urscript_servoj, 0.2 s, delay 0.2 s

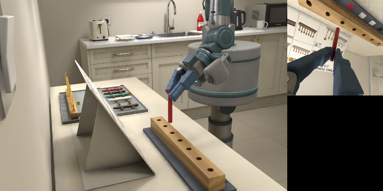R joints -59 45 120 53 -42 -13, 455 439 176, 76 21 -62, -25 97 2, 9. Torso joints 275. Base. Camera 785 1216 444, -28 -91 -30, -95 30 -4
servoj([-1.0210, 0.7811, 2.0979, 0.9259, -0.7330, -0.2330])
rq_move(230)
set_torso([0.275])
set_base([0.000, 0.000, 0.0000])

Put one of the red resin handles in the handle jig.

servoj([-1.0234, 0.8199, 2.0750, 0.9085, -0.7404, -0.2100])
rq_move(255)
set_base([0.000, 0.000, 0.0002])
